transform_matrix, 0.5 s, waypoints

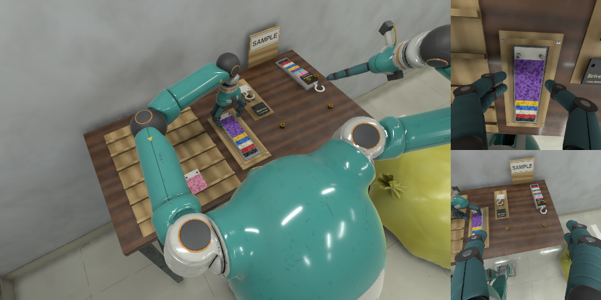R 219 -358 330, 67 -15 -73, -18 -98 4, 126, tips 0 -75 146, 12 74 147, -12 74 147. L 458 -98 63, -1 1 -100, -4 -100 -1, 63, tips 0 41 146, 12 -39 146, -12 -39 147. Base. Camera -96 240 811, 49 -28 -83, -53 -85 -3
right matrix: 0.725 -0.178 0.665 0.219 -0.106 -0.983 -0.148 -0.358 0.681 0.037 -0.732 0.330; gripper: 0.126; thumb: 0.000 -0.075 0.146; index: 0.012 0.074 0.147; middle: -0.012 0.074 0.147
left matrix: 0.999 -0.041 -0.009 0.458 -0.041 -0.999 0.014 -0.098 -0.010 -0.014 -1.000 0.063; gripper: 0.063; thumb: 0.000 0.041 0.146; index: 0.012 -0.039 0.146; middle: -0.012 -0.039 0.147
base: 0.000 0.000 0.000

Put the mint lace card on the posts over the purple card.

left matrix: 0.999 -0.049 -0.008 0.509 -0.049 -0.999 0.015 0.089 -0.009 -0.014 -1.000 0.078; middle: -0.012 -0.040 0.147
